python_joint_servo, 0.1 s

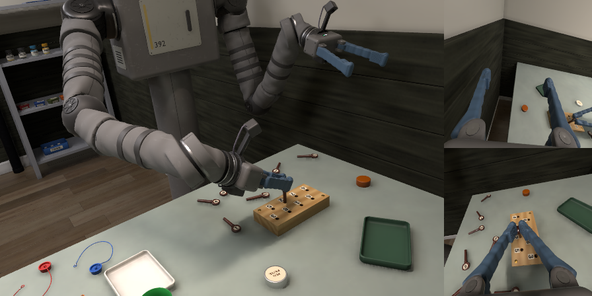R joints 56 20 -55 54 -96 85 -107, 635 -21 862, -7 84 -54, 100 9 0, 5. L joints 11 4 3 135 25 -87 31, 588 286 1053, 96 8 -28, 9 -99 4, 124. Camera 1188 -444 1274, -81 42 -41, 50 86 -12
right.servo_j([0.977, 0.356, -0.960, 0.942, -1.674, 1.488, -1.859])
right.gripper.move(0.005)
left.servo_j([0.194, 0.068, 0.052, 2.363, 0.442, -1.517, 0.549])
left.gripper.move(0.124)

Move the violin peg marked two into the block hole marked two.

right.servo_j([0.971, 0.357, -0.958, 0.945, -1.675, 1.481, -1.855])
right.gripper.move(0.000)
